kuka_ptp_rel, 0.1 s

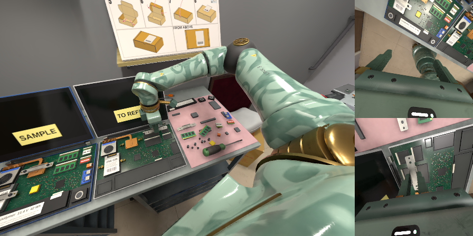R joints 108 37 -110 105 -113 89 -34, 477 -165 67, -1 -1 -100, -96 27 1, 17. L joints 137 61 -103 117 158 -124 99, 401 284 272, 0 0 -100, 0 -100 0, 110. Torso joints 292. Base. Head -36 46. Camera 150 -47 478, 56 -41 -72, -59 -81 0

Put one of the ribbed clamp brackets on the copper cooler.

R: PTP_REL {A1 -0.87, A2 -4.90, A3 0.84, A4 -4.30, A5 0.54, A6 0.33, A7 0.50}
R: GRIP(8.1)
